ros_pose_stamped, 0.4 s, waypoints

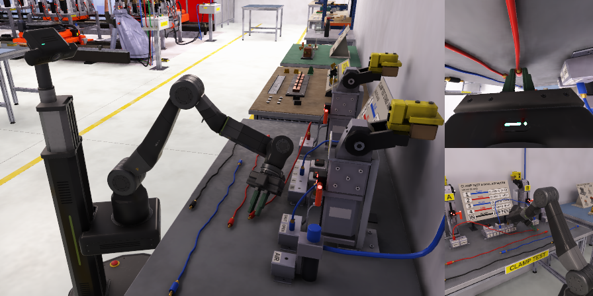R 488 -341 875, -48 -51 -72, 73 -69 0, 15. Base. Camera 249 -1301 1548, 13 90 -42, 99 -14 -1
pose: {position: {x: 0.4882, y: -0.3413, z: 0.8752}, orientation: {x: 0.852, y: 0.367, z: -0.344, w: 0.149}}
gripper: {position: 0.0146}
base: {forward: 0.0000, left: 0.0000, turn_left: 0.000}

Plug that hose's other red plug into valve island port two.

pose: {position: {x: 0.4989, y: -0.3298, z: 0.9464}, orientation: {x: 0.909, y: 0.319, z: -0.253, w: 0.090}}
gripper: {position: 0.0002}
base: {forward: 0.0000, left: -0.0002, turn_left: 0.000}
